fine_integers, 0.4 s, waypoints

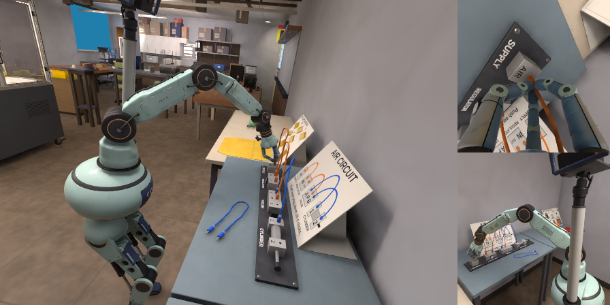R 679 208 88, 44 2 -90, 90 2 44, 5, tips 0 -10 145, 10 5 145, -9 5 145. Base. Camera 351 -835 572, 7 91 -41, 99 -3 10
67854,20757,8844,19412,19973,4704,501,0,-987,14504,1017,460,14519,-937,472,14541,0,0,0

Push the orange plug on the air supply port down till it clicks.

67854,20757,8444,19408,19970,4712,0,0,227,13899,-636,-386,13522,805,-439,13391,-10,4,0
